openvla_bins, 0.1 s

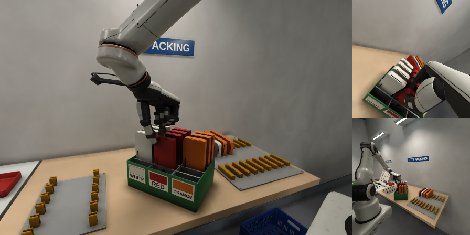R -61 65 576, 10 96 25, 46 -26 85, 10, tips 21 45 176, 22 88 177, 9 65 89, -14 61 80, -31 59 73. Base. Camera 395, 2 -97 -24

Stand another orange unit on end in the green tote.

128 126 127 128 128 128 19 128 128 128 128 128 128 128 128 128 128 128 128 128 128 128 128 128 128
